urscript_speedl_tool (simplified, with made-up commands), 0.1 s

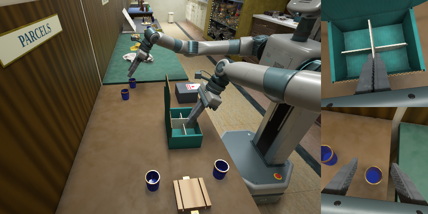R -195 448 969, -57 82 -5, -10 0 100, 71. L 127 481 547, -44 90 -3, -6 0 100, 2. Base. Camera 1338, 0 60 80, 100 0 0

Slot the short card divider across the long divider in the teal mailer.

right: speedl(in_tool([-0.001, 0.001, -0.005, 0.00, 0.00, 0.00]), a=5)
right: rq_move(113)
left: speedl(in_tool([-0.027, 0.001, 0.044, 0.00, 0.00, 0.00]), a=5)
left: rq_move(254)
set_base([0.000, 0.000, 0.00])
